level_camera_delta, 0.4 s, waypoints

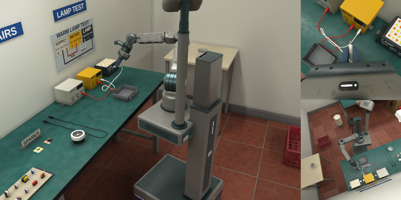R -253 856 1945, -53 83 -16, -27 1 96, 11. Base. Camera 1008, -1 51 86, 100 1 0

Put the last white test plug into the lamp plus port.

R478573588500552500489 B500500500
